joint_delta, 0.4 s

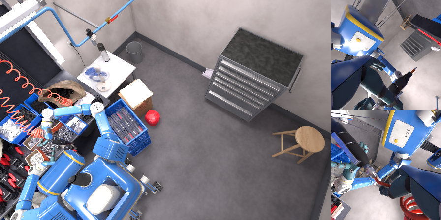R joints 72 45 -52 86 -29 73 31, 518 55 359, 14 94 -32, -99 15 0, 0, tips 14 43 124, 22 48 125, 5 47 126. L joints 44 55 -64 91 -2 72 -20, 476 37 197, 29 -95 15, 95 26 -18, 96, tips 15 12 123, 21 -106 124, 4 -106 126. Torso joints 560. Base. Camera -360 -236 1559, 25 -33 -91, -80 -59 -1

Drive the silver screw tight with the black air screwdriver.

R518504503498505506519500t503522490i497485494m500492496 L497413505435530536501500t500500501i500499500m499500500 B500500500
